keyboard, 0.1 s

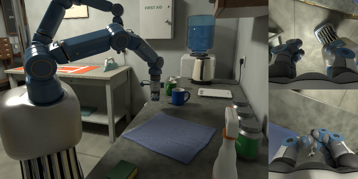R 113 401 1117, -1 100 3, 13 -3 99, 0, tips 0 -11 108, 15 8 111, -15 8 111. L -91 118 1214, 0 100 0, -8 0 -100, 47, tips 0 36 116, 15 -34 117, -15 -34 117. Camera 470, -1 29 96, 100 3 0

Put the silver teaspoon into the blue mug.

R> d1 r14 w12 i4 e5 j2 thumb 0 1 -1
